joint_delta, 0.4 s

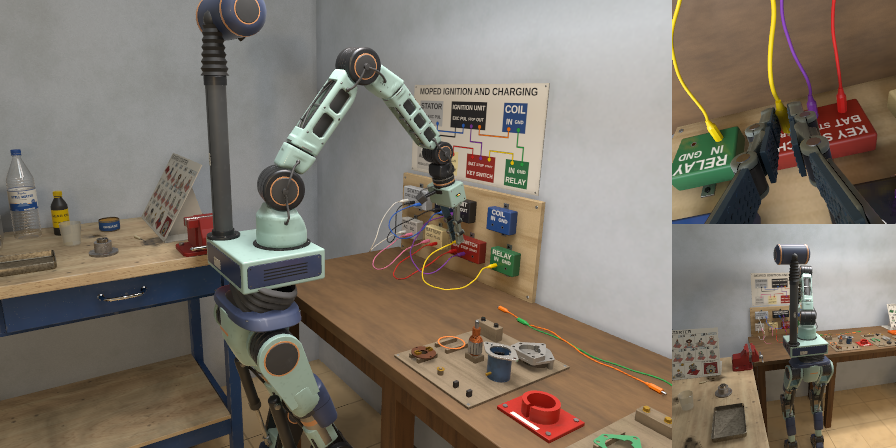R joints 14 29 8 108 -4 24 -5, 591 -59 164, 34 0 -94, -1 100 0, 11. Torso joints 405. Base. Camera -521 -1186 599, 50 83 -25, 86 -52 0

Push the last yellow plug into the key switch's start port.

R483548482515490433516489 B500500500
